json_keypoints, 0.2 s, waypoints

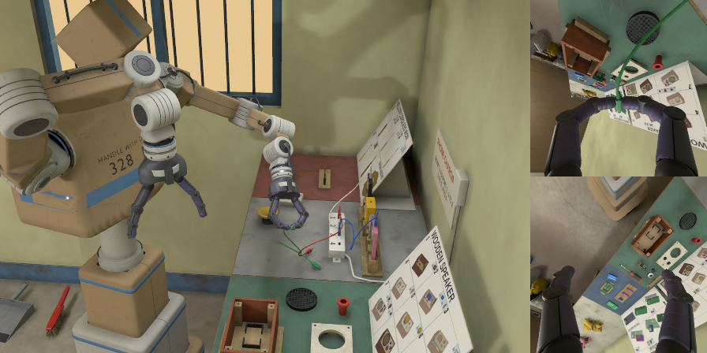R 342 -260 1251, 0 0 -100, 64 77 0, 126, tips 0 -74 146, 0 74 147. L 468 132 1009, 39 -65 -65, 69 67 -27, 5, tips 0 11 129, 0 -10 130. Base. Camera 858 -1056 1854, -32 82 -48, 93 36 -1
{"right": {"points": [341.9, -260.0, 1371.2, 294.9, -315.8, 1251.1, 388.8, -203.8, 1251.3], "thumb": [0.0, -74.4, 146.1], "index": [0.0, 73.7, 146.7]}, "left": {"points": [421.8, 210.4, 1087.2, 476.6, 140.2, 1005.8, 459.5, 123.4, 1012.6], "thumb": [0.0, 11.1, 129.1], "index": [0.0, -10.5, 130.3]}, "base": [0.0, 0.0, 0.000]}

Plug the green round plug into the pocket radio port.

{"right": {"points": [342.0, -260.0, 1371.1, 295.0, -316.0, 1251.1, 388.9, -204.0, 1251.1], "index": [0.0, 73.6, 146.8]}, "left": {"points": [416.8, 216.5, 1106.3, 469.1, 135.2, 1034.5, 457.9, 121.8, 1044.2], "thumb": [0.0, -1.9, 120.1], "index": [0.0, 11.4, 115.1]}, "base": [0.1, 0.0, 0.000]}
